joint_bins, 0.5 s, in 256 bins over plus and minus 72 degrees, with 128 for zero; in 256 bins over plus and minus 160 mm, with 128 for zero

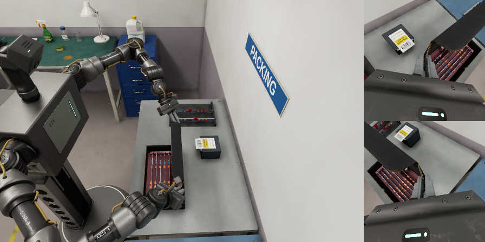R joints 82 45 -81 97 -49 1 -100, 637 -171 230, 38 61 -70, 86 -51 2, 6. L joints 95 55 -103 116 -37 -13 -80, 586 218 228, 52 -49 -70, -70 -72 -2, 7. Torso joints 815. Base. Camera 664 -607 1086, -4 70 -71, 100 8 2

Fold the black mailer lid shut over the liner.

126 127 130 149 124 87 170 18 132 116 126 142 108 89 182 18 128 128 128 128
